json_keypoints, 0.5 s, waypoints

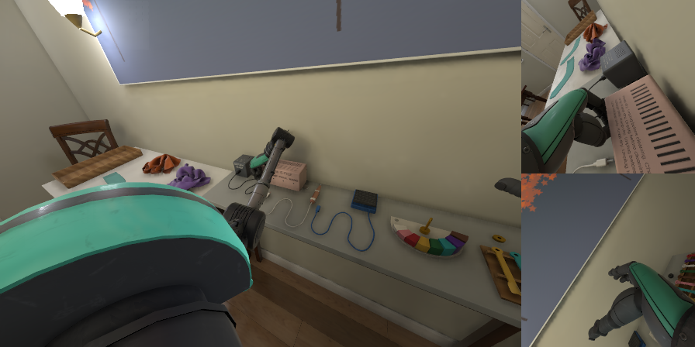R 462 24 1155, 51 85 16, 85 -52 5, 96, tips 15 -12 123, 21 106 124, 4 106 125, -13 107 122, -28 104 102. L 444 628 867, 0 1 -100, 54 -84 -1, 5, tips 13 -38 123, 24 -58 126, 6 -56 124, -10 -43 56, -22 -42 51. Base. Head 56 28. Camera 112 75 1301, 43 73 -54, 82 -57 -11
{"right": {"points": [401.5, -77.3, 1135.2, 413.0, 54.5, 1151.9, 511.9, -5.9, 1157.2], "thumb": [14.9, -12.0, 123.1], "index": [21.1, 105.6, 124.2], "middle": [3.9, 106.3, 125.3], "ring": [-12.6, 106.7, 121.6], "little": [-28.1, 104.4, 102.2]}, "left": {"points": [443.7, 625.9, 987.3, 450.7, 617.3, 867.2, 437.2, 638.0, 867.4], "thumb": [12.6, -37.6, 123.3], "index": [23.5, -58.1, 126.3], "middle": [5.9, -56.5, 124.4], "ring": [-9.9, -43.0, 56.1], "little": [-21.9, -41.8, 50.5]}, "base": [0.0, 0.0, 0.000], "head": [0.969, 0.494]}

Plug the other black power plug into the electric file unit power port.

{"right": {"points": [404.1, -76.3, 1133.3, 415.6, 55.4, 1149.9, 514.6, -4.9, 1154.7]}, "left": {"points": [436.2, 627.7, 987.3, 443.1, 620.9, 867.3, 432.6, 637.9, 867.3], "thumb": [16.6, -54.3, 117.0], "index": [21.3, -45.1, 121.5], "middle": [5.8, -48.4, 121.1], "ring": [-10.2, -42.4, 55.9], "little": [-21.1, -40.8, 51.2]}, "base": [0.9, 0.1, -0.004]}
